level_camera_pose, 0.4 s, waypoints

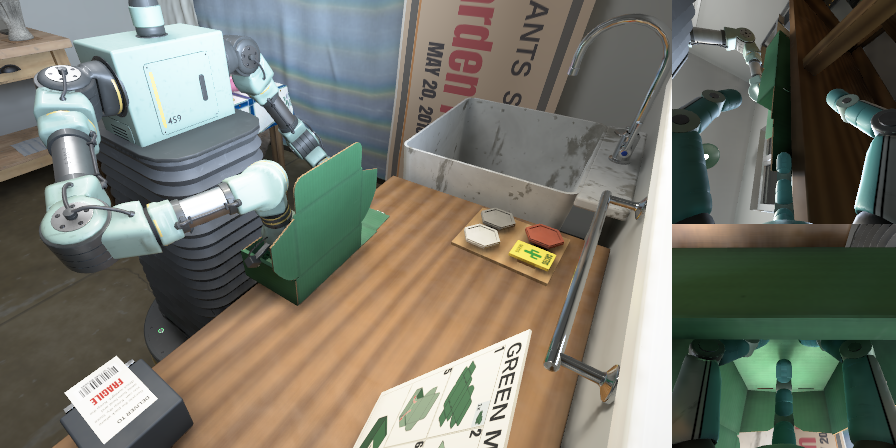R -87 571 622, 17 96 21, -41 -13 90, 34, tips 0 -25 146, 21 13 146, -22 13 147. L -6 648 895, -34 -34 -88, 18 89 -42, 93, tips 0 55 147, 47 -27 146, -47 -27 147. Base. Camera 1362, 0 60 80, 100 0 0
R478643406517596521459487590034t500500500i500500500m500500500 L498662474466466412518589458093t500500500i500500500m500500500 B500500500

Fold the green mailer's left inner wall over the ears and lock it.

R478646406517596522459486590042t500493503i506497502 L500662472466466412518589458091t500499500i499500500m501500500
